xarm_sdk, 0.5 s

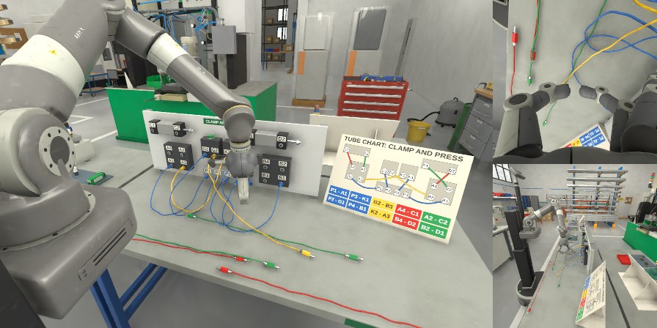R 487 -225 932, 3 -4 -100, 97 24 2, 14, tips 0 -20 158, 30 124 157, 0 17 160, -30 125 157. Base. Camera -166 -378 1392, 87 19 -45, 21 -98 -2
arm.set_servo_cartesian([486.8, -224.7, 931.9, 178.8, 2.6, 104.0])
arm.set_gripper_position(77)
arm.move_thumb(0.0, -19.7, 157.8)
arm.move_index(30.3, 124.4, 157.2)
arm.move_middle(0.0, 17.4, 159.8)
arm.move_ring(-30.3, 124.6, 157.1)
base.move(0.0, 0.0, 0.0)

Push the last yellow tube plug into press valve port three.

arm.set_servo_cartesian([441.3, -335.6, 898.7, 178.1, 0.6, 73.3])
arm.set_gripper_position(79)
arm.move_thumb(0.0, -19.8, 157.4)
arm.move_index(30.3, 124.5, 157.5)
arm.move_middle(0.0, 17.2, 159.9)
arm.move_ring(-30.3, 124.6, 157.4)
base.move(0.1, 0.0, 0.0)
